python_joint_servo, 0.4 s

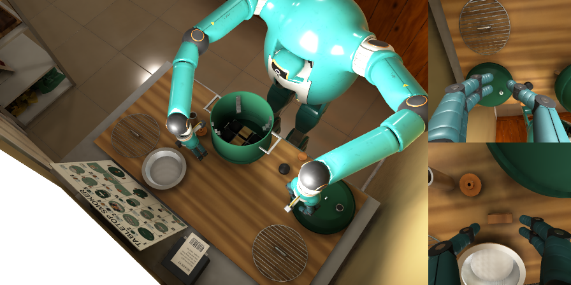R joints 104 29 -92 48 112 -86 -48, 580 -89 935, -14 1 -99, 9 100 0, 67, tips 0 -43 146, 12 42 147, -12 41 147. L joints 126 70 -117 79 -59 81 -73, 529 336 1071, -1 1 -100, -11 -99 -1, 22, tips 0 20 146, 12 -19 147, -12 -19 147. Torso joints 472. Base. Camera 863 375 2087, -27 -33 -90, -68 73 -6
right.servo_j([1.812, 0.510, -1.614, 0.832, 1.957, -1.503, -0.833])
right.gripper.move(0.067)
right.move_thumb(0.000, -0.043, 0.146)
right.move_index(0.012, 0.042, 0.147)
right.move_middle(-0.012, 0.041, 0.147)
left.servo_j([2.207, 1.225, -2.042, 1.381, -1.026, 1.415, -1.268])
left.gripper.move(0.022)
left.move_thumb(0.000, 0.020, 0.146)
left.move_index(0.012, -0.019, 0.147)
left.move_middle(-0.012, -0.019, 0.147)
torso.move(0.472)
base.move(0.000, 0.000, 0.000)

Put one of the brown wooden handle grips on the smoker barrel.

right.servo_j([1.787, 0.501, -1.613, 0.829, 1.943, -1.484, -0.834])
right.gripper.move(0.068)
right.move_middle(-0.012, 0.042, 0.147)
left.move_middle(-0.012, -0.020, 0.147)
